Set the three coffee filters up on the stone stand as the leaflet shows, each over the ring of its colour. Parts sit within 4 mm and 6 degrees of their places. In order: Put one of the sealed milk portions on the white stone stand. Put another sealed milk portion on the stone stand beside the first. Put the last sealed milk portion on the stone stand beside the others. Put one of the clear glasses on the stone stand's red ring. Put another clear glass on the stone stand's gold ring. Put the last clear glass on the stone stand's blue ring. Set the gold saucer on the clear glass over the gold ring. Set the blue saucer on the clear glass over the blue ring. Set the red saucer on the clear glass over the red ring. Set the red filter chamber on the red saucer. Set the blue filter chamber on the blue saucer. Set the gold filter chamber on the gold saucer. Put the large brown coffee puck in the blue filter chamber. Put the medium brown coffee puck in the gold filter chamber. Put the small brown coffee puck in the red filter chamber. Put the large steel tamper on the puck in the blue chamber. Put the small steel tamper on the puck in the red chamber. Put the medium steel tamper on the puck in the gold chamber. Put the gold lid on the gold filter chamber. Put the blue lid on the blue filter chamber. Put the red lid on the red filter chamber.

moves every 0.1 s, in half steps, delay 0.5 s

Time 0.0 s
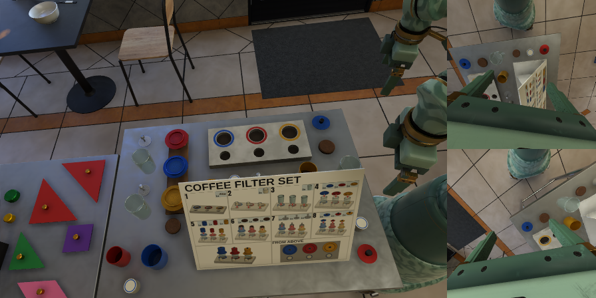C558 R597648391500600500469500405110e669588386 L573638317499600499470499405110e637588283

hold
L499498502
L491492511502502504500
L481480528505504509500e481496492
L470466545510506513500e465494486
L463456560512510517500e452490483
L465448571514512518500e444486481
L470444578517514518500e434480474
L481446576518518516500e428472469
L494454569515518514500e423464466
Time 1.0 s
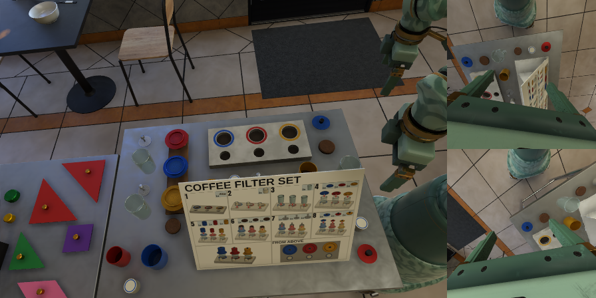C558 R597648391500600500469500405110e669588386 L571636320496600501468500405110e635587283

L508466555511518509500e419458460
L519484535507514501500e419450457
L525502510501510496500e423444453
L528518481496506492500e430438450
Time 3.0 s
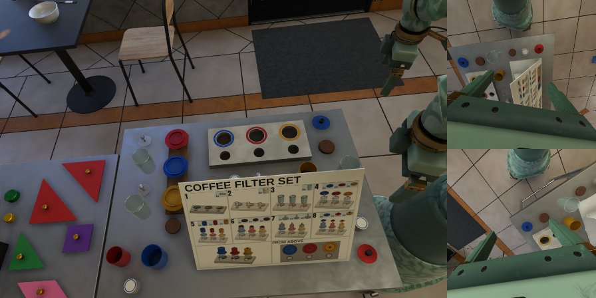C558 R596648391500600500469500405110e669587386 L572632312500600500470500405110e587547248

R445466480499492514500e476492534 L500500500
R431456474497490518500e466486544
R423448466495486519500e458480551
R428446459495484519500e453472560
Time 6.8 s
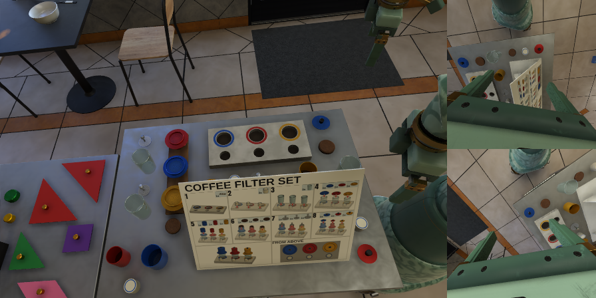C558 R585632402500600500469500405110e643551438 L572632312500600500469500405110e586550246

Re500518510 Le494516495
Re498518509 Le495516494
Re498518509 L501498498e495518494
Re498520509 Le494518495
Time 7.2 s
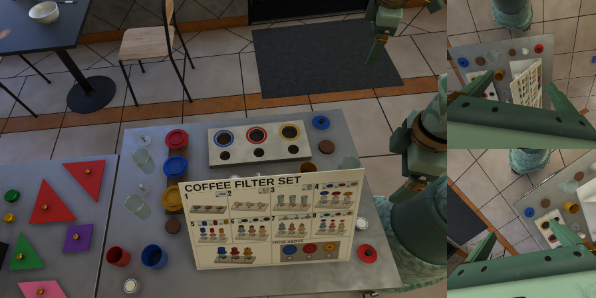C558 R585632402500600500469500405110e643554440 L572632312500600500469500405110e584553245

Re498520509 Le494518495
R500498500e498520509 Le494520495
Re498520509 Le494520495
Re498520509 Le494520498
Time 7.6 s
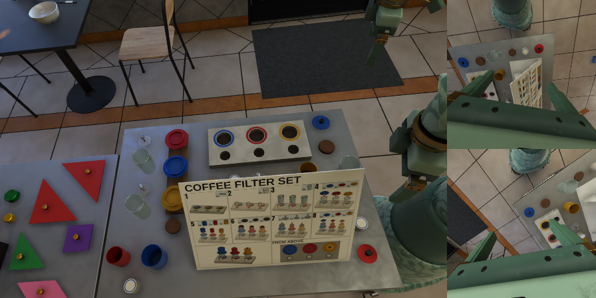C558 R585632402500600500469500405110e643558442 L572632312499600500469500405110e583557244

Re498520506 L500498500e494518498
Re498518506 Le494518498
Re498518506 Le494518498
Re498520506 Le494518498
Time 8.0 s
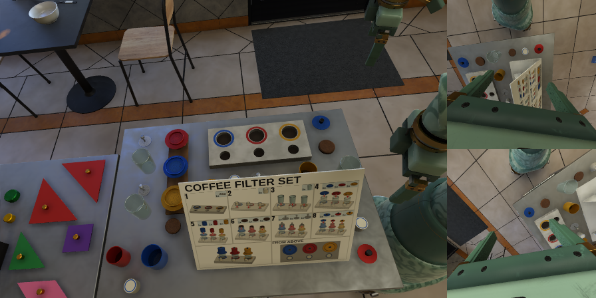C558 R585632403500600500470500405110e643562444 L572632312499600500469500405110e582561242

Re498520506 Le494518498
Re496520505 L500500500e496520499
Re496518505 Le496518499
Re496518505 Le496518499
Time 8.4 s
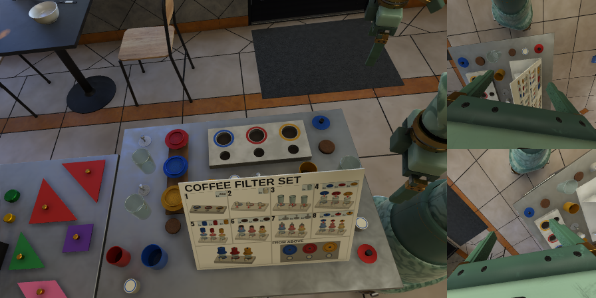C558 R585632403500600500470500405110e643566446 L572632312500600500469500405110e581564241

Re496520505 Le496518499
Re498520503 Le496518499
Re498518503 Le497516500
Re496514502 Le497514500
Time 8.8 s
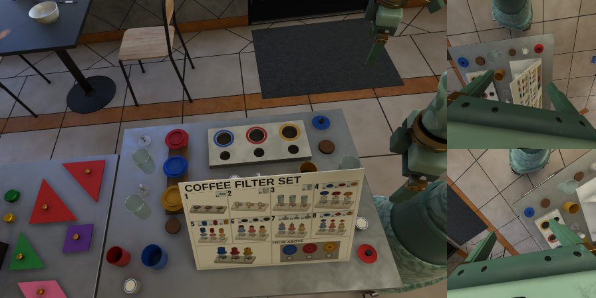C558 R585632403500600500469500405110e642571447 L572632312499600500469500405110e580569241

R501500498e496514502 Le497514500
Re496516502 Le497516500
Re498516503 Le497516500
Re496516502 Le497516500
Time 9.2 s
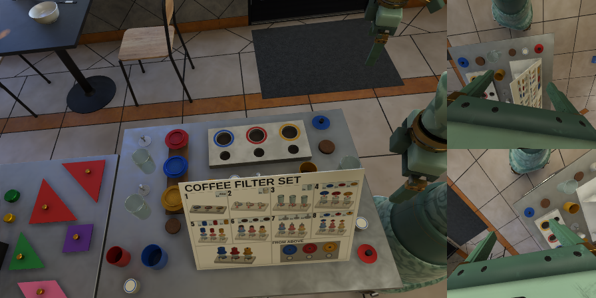C558 R585632403500600500470500405110e642575448 L572632312499600500469500405110e579572240

Re496516502 Le497516500
Re496518502 Le497516500
Re496518502 Le497518500
Re496518502 Le497518500
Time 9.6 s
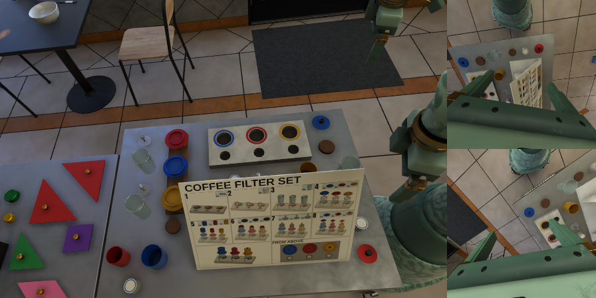C558 R585632403500600500470500405110e641578449 L572632312500600500469500405110e579575240

R500500500e496518502 L500500500e498518503
Re497518500 Le499516502
Re497514500 Le498516503
Re497512500 Le499512502
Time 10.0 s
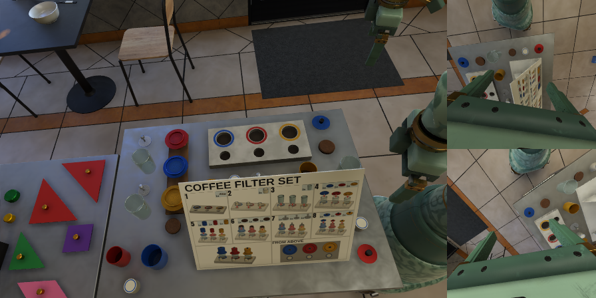C558 R585632403500600500470500405110e641581449 L572632312500600500469500405110e578579240

Re497512500 Le499512502
R501502498e497514500 L501502498e499512502
Re497512500 Le499512502
Re497510500 Le499510504
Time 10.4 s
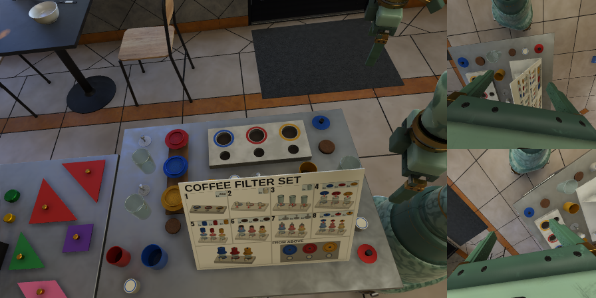C558 R585632403500600500470500405110e640585450 L572632312499600500469500405110e578583240

Re498510499 Le498510503
Re500508500 Le499508502
Re500506500 L500500500e499506504
Re500508500 Le499508502
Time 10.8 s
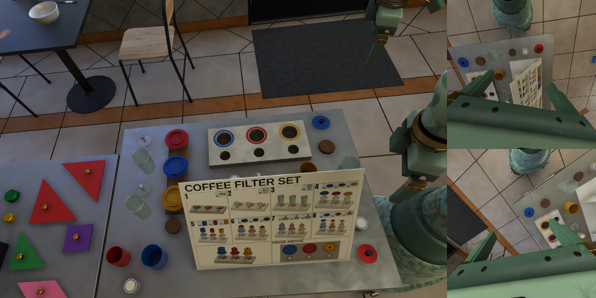C558 R585632403500600500470500405110e639588450 L572632312500600500469500405110e577585241

hold
Re500506500 Le499504502
Re500506500 Le499504502
hold
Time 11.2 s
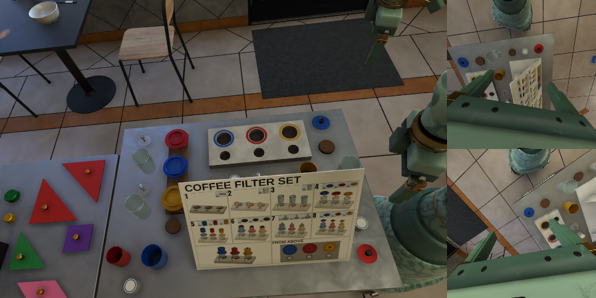C558 R585632403500600500469500405110e639590450 L572632312500600500469500405110e577587241

L500502500
hold
hold
hold
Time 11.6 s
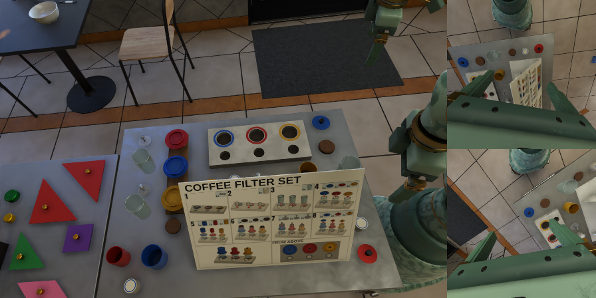C558 R585632403500600500470500405110e639591450 L572632312500600500469500405110e577588241

hold
L501512498500498500500
L504528495500496503500
L505554494501494506500
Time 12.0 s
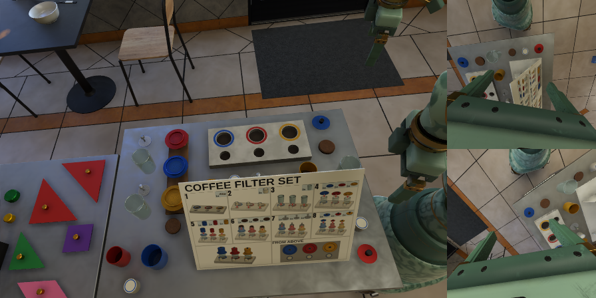C558 R585632403500600500470500405110e639591450 L572632312500600500469500405110e577589241

L507578491502494507500
L509596489504492508500
L508602486504490511500
L510604487503490512500
L510604487503490512500e500570487
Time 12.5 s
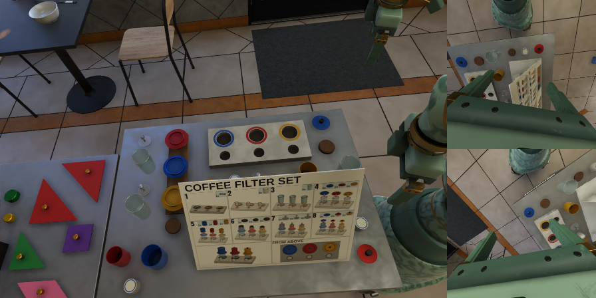C558 R585632403500600500470500405110e638591450 L572635312499600500471500404110e577590240

L510604487504490511500
L508604486503490510480
L507596488503492510500
L507588491501494508475
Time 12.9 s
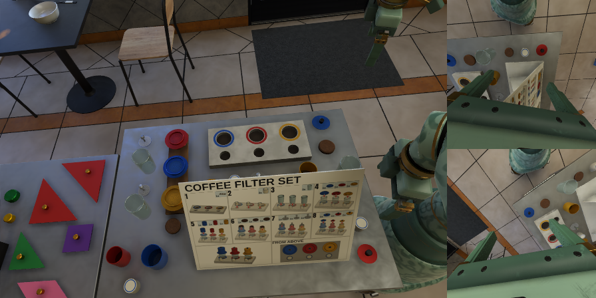C558 R585632403500600500470500405110e639591450 L573654310493600502477500403110e576601237

L505566494
L502542497500498503480
L501520498
L500506500
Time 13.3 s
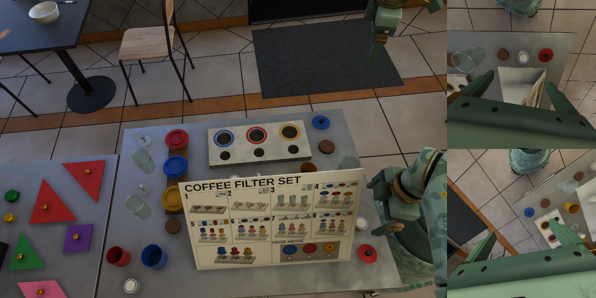C558 R585632403500600500469500405110e638591450 L575676307485599502484500401096e576616234

hold
L502500501
hold
hold
